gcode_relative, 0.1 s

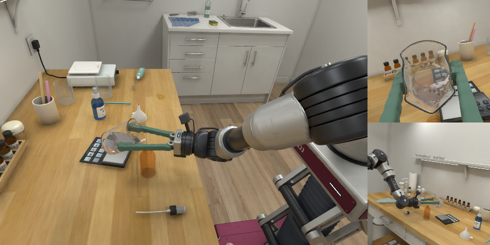R 706 -94 142, 95 -29 -5, -29 -96 2, 69. Camera 656 421 567, -17 -79 -59, -99 16 6

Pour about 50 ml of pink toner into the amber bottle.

G91 G1 X-0.8 Y0.7 Z-0.3 A-0.6 B-0.7 C-0.1 S60.0
